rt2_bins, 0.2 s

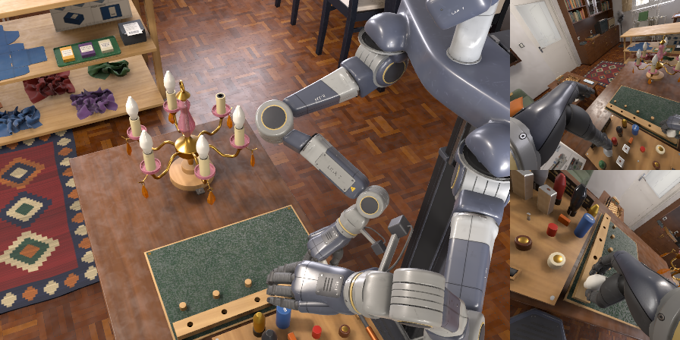R 319 65 52, 0 0 -100, 100 -1 0, 27, tips 15 26 124, 24 67 125, 6 68 125, -9 40 61, -21 39 55. L 486 310 432, -7 -42 -91, -85 50 -16, 96, tips 15 12 123, 21 -106 124, 4 -106 125, -13 -107 122, -28 -104 102. Base. Camera 733 751 1217, -22 -66 -72, -95 32 0

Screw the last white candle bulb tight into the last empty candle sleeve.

0 128 128 137 128 128 128 222 128 128 128 128 128 128 128 128 128 128 128 127 127 128 127 128 128 128 128 128 128 0 128 128 128 128 128 128 128 128 128 128 128 128 128 128 128 128 128 128
